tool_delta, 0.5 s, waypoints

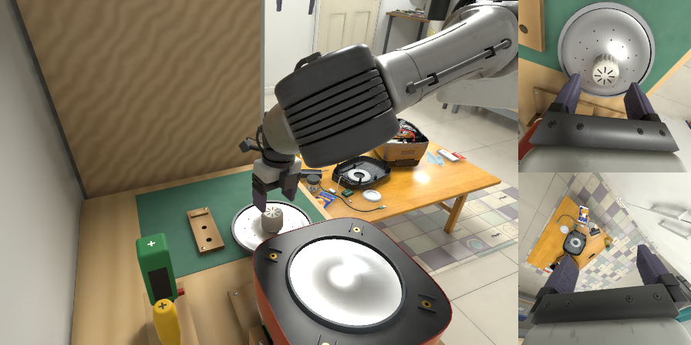R 117 147 1208, -8 100 -5, -97 -7 22, 94. L 32 465 601, -6 100 1, 83 5 55, 70. Base. Camera 558, 0 55 84, 100 1 0

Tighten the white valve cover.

R500500500 L491511448519520500500 B500500500
